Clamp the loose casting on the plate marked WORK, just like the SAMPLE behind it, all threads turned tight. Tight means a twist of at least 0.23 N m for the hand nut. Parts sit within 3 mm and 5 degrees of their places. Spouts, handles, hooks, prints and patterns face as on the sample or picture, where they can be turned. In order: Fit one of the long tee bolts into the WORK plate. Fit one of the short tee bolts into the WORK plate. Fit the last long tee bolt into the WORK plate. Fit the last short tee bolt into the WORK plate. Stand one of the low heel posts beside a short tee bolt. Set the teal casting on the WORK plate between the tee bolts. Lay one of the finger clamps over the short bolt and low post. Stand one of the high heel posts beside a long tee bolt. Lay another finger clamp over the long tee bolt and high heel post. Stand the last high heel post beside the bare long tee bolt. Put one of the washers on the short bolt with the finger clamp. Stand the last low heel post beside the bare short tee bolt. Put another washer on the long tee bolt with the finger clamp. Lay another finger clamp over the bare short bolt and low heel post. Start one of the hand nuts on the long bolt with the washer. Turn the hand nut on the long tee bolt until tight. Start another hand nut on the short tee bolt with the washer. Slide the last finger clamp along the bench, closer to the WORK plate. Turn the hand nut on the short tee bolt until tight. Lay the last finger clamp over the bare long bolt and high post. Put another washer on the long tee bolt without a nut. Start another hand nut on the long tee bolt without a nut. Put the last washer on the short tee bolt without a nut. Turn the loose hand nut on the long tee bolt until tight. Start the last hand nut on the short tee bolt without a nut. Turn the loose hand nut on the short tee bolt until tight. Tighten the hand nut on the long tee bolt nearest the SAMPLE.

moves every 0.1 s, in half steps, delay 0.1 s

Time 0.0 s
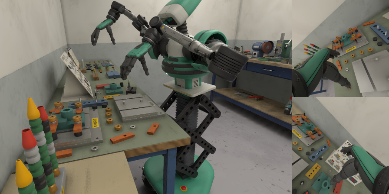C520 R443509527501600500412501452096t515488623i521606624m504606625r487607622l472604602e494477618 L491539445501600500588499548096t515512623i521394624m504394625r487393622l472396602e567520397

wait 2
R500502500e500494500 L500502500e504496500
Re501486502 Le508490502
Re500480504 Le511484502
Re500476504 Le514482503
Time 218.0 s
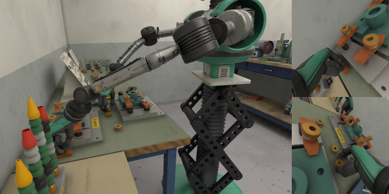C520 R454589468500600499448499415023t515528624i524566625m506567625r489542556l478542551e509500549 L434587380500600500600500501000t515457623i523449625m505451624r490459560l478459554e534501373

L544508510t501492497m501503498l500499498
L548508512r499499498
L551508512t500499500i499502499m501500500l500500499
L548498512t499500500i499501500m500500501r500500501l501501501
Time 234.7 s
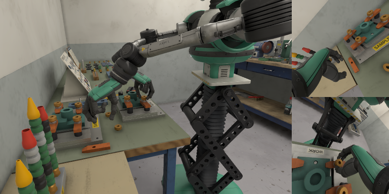C520 R500570462501600500593499464023t516529624i524566625m507567625r490543556l478542551e508503541 L467561386500600500598500521038t515480624i524427625m506427625r490460566l478461559e565489354

R502500503500606500500
R501500502500606500500e519480592
R501500502498602501500t501510498m499495498
R503500501498588501500e513450549
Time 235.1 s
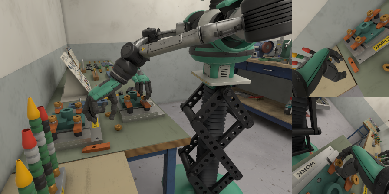C520 R500570463501600500541500409023t515529624i524566625m507567625r490543556l478542551e512499560 L467561386500600500598500521038t515480624i524427625m506427625r490460566l478461559e565489354

R503500501498570501500e504438521
R501500502500562500500
R500500500500560500500e499434491
R503500501500556500500
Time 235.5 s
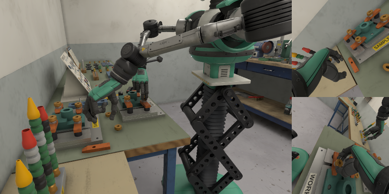C520 R500570463501600500498500400023t515529624i524566625m506567625r490543556l478542551e512489563 L467561386500600500598500521038t515480624i524427625m506427625r490460566l478461559e565489354

R504500502499554498500
R503500501499554498500
R500500500502566499500
R500500500503586501500e495554492
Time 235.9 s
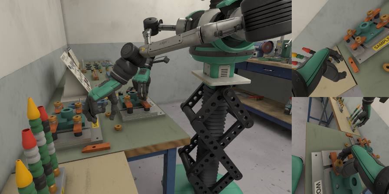C520 R501570463502600499458500409023t514529624i524566625m506567625r490543556l478542551e513486563 L467561386500600500598500521038t515480624i524427625m506427625r490460566l478461559e565489354

R500500500501602502500
R501500497501608502500e482550443
R501500497500608500500
R500500500501608502500e486546412
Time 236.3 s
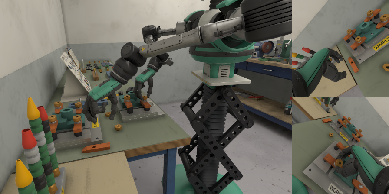C520 R501570462502600498404501471023t514529624i524566625m506567625r490543556l478542551e510500553 L467561385500600500598500521038t515480624i524427625m506427625r490460566l478461559e565489354

R500500500503608501500
R502500499502606499500e501548406
R502500499503594498500t503510497e505532419
R503500501503574498500e501504435
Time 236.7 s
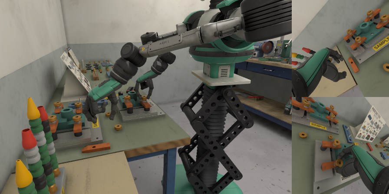C520 R501571462501600498411502545023t515529624i524566625m506567625r490543556l478542551e510509534 L467561385500600500598500521038t515480624i524427625m506427625r490460566l478461559e565489354

R503500501502548499500t502505499i499497499m500498499e499490458
R503500501502522499500t499500500i500499500m500500501
R501500502502508499500t499499500i500501500m500501500
R501500502500504500500t499498500i500502500m500502500e500496493
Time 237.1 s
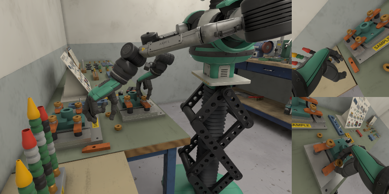C520 R501571462501600499423501564025t515527624i524567625m506568626r490543556l478542551e510508529 L467561386500600500598500521038t515480624i524427625m506427625r490460566l478461559e565489354

R502500499500504500500t500498500i500502500m500502499e498490494
Rt500498500i500503500m500503500
R500500500500502500500t500498500i500502500m500501500
hold
